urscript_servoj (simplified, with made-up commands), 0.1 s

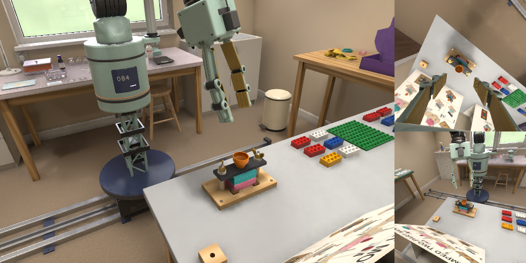R joints -3 42 101 23 21 -46, 920 97 242, 30 16 -94, -48 88 -1, 90. Torso joints 229. Camera 1393 -244 500, -78 39 -49, 46 89 -3
servoj([-0.0558, 0.7367, 1.7562, 0.4062, 0.3592, -0.8076])
rq_move(125)
set_torso([0.229])

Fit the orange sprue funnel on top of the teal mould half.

servoj([-0.0551, 0.7301, 1.7719, 0.4133, 0.3586, -0.8163])
